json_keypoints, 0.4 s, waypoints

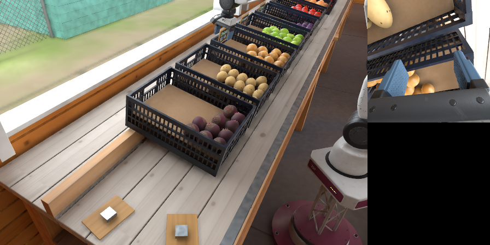R 502 -647 318, 8 -13 -99, 56 -82 16, 76. Camera 1093 799 824, -20 -79 -58, -97 24 0
{"arm": {"points": [492.3, -631.5, 436.8, 475.7, -608.2, 310.7, 529.2, -686.5, 325.8]}}

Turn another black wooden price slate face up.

{"arm": {"points": [560.5, -502.2, 425.7, 546.4, -474.5, 300.2, 590.0, -559.1, 313.4]}}
